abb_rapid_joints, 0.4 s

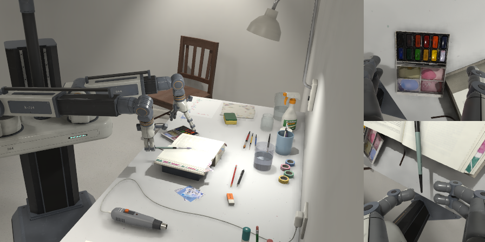R joints -51 96 229 25 -96 79, 377 394 106, -33 25 -91, 83 -38 -41, 28, tips 0 -23 130, 12 22 131, -12 22 131. L joints 71 96 38 -8 -86 124, 183 649 70, -8 19 -98, 97 26 -2, 126, tips 0 82 142, 12 -81 143, -12 -81 143. Torso joints 506. Camera 1662 -118 872, -80 41 -43, 44 90 3
T_ROB_R: MoveAbsJ [-50.9,95.7,229.0,24.7,-95.7,79.0], vmax, fine, tool0;
T_ROB_R: g_MoveTo 28.2;
T_ROB_R: Set_thumb [0.0,-23.2,129.7];
T_ROB_R: Set_index [11.5,22.1,130.9];
T_ROB_R: Set_middle [-11.5,22.1,130.9];
T_ROB_L: MoveAbsJ [70.7,95.6,38.4,-7.8,-86.5,124.0], vmax, fine, tool0;
T_ROB_L: g_MoveTo 126.1;
T_ROB_L: Set_thumb [0.0,82.3,141.8];
T_ROB_L: Set_index [11.5,-80.8,142.6];
T_ROB_L: Set_middle [-11.5,-80.8,142.6];
Set_torso [505.7];

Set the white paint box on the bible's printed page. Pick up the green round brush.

T_ROB_R: MoveAbsJ [-52.2,93.9,219.4,24.6,-93.6,79.4], vmax, fine, tool0;
T_ROB_R: g_MoveTo 22.9;
T_ROB_R: Set_thumb [0.0,-20.3,129.7];
T_ROB_R: Set_index [11.5,19.0,130.9];
T_ROB_R: Set_middle [-11.5,19.0,130.9];
T_ROB_L: MoveAbsJ [71.4,92.8,35.6,-7.7,-83.6,123.7], vmax, fine, tool0;
T_ROB_L: Set_thumb [0.0,79.3,142.8];
T_ROB_L: Set_index [11.5,-78.8,143.6];
T_ROB_L: Set_middle [-11.5,-78.8,143.6];
